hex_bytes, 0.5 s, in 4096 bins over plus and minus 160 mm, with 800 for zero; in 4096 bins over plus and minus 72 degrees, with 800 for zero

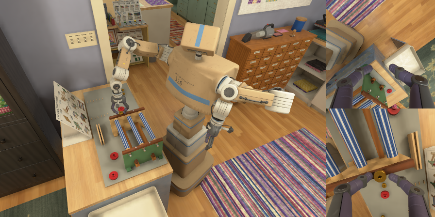R -257 912 920, 0 100 0, -100 0 -7, 34, tips 0 -26 146, 0 25 147. L 247 798 587, -13 99 -11, -17 -14 -98, 34, tips 0 26 146, 0 -25 147. Base. Camera 1116, 2 69 73, 100 -3 0

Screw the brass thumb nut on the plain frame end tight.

8027FE8037FA805A27ED38008418008007B4801806800800800800800BA0800800800800800800800800800
